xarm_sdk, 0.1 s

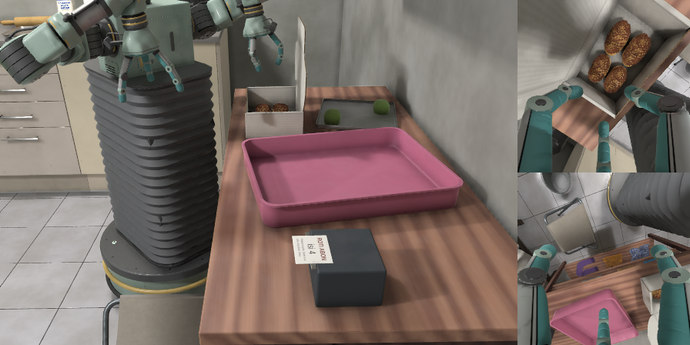R 405 -204 1004, 2 11 -99, -1 99 11, 142, tips 0 -82 147, 71 41 147, -71 41 147. L 360 234 974, 17 10 -98, 37 -93 -3, 70, tips 0 43 146, 37 -21 146, -38 -22 147. Base. Camera 1441 -757 1347, -66 59 -46, 67 74 -2
right.set_servo_cartesian([404.8, -203.7, 1003.9, 173.7, 1.3, -179.6])
right.set_gripper_position(850)
right.move_thumb(0.0, -81.9, 146.7)
right.move_index(70.7, 40.8, 146.7)
right.move_middle(-70.7, 40.8, 146.7)
left.set_servo_cartesian([359.7, 233.6, 974.2, -178.4, -11.2, 21.2])
left.set_gripper_position(418)
left.move_thumb(0.0, 42.7, 146.4)
left.move_index(36.9, -21.3, 146.4)
left.move_middle(-37.7, -21.6, 146.8)
base.move(0.0, 0.0, 0.0)

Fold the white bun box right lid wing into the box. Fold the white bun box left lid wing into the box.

right.set_servo_cartesian([401.0, -204.0, 1005.6, 173.7, 1.5, -179.6])
right.move_thumb(0.0, -81.8, 146.7)
right.move_middle(-70.7, 40.8, 146.8)
left.set_servo_cartesian([356.1, 233.5, 975.8, -178.5, -11.5, 21.2])
left.set_gripper_position(419)
left.move_thumb(0.0, 42.8, 146.4)
left.move_index(36.9, -21.5, 146.4)
left.move_middle(-37.5, -21.3, 146.7)
base.move(-16.0, -14.7, 4.9)
